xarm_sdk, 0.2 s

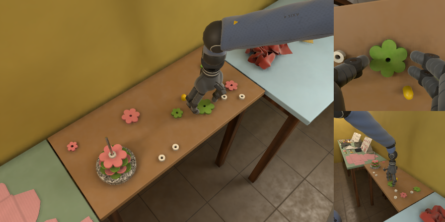R 315 -856 34, 0 0 -100, 80 60 0, 72, tips 0 -48 177, 15 47 178, -15 47 178. Base. Camera 378 -192 893, 8 -57 -82, -99 -13 0
arm.set_servo_cartesian([315.2, -856.2, 33.5, -179.9, -0.2, 126.9])
arm.set_gripper_position(402)
arm.move_thumb(0.0, -48.1, 176.7)
arm.move_index(15.2, 46.6, 178.1)
arm.move_middle(-15.2, 46.6, 178.3)
base.move(0.0, 0.0, 0.0)

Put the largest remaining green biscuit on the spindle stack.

arm.set_servo_cartesian([316.1, -858.4, 27.6, -179.9, -0.2, 126.4])
arm.set_gripper_position(275)
arm.move_thumb(0.0, -36.1, 176.7)
arm.move_index(15.2, 35.3, 178.1)
arm.move_middle(-15.2, 35.3, 178.2)
